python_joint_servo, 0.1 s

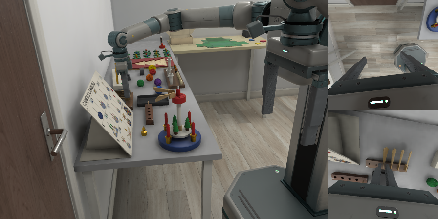R joints 86 44 -93 78 -90 85 -138, 684 -355 55, -6 1 -100, -14 -99 0, 15. L joints 108 80 -85 125 106 -106 47, 414 441 260, 0 0 -100, 0 -100 0, 128. Torso joints 579. Base. Camera 766 892 541, -18 -89 -42, -97 22 -4
right.servo_j([1.494, 0.772, -1.631, 1.356, -1.566, 1.489, -2.414])
right.gripper.move(0.015)
left.servo_j([1.879, 1.398, -1.491, 2.186, 1.842, -1.848, 0.828])
left.gripper.move(0.128)
torso.move(0.579)
base.move(0.000, 0.000, 0.000)

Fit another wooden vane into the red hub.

right.servo_j([1.473, 0.770, -1.634, 1.350, -1.577, 1.467, -2.417])
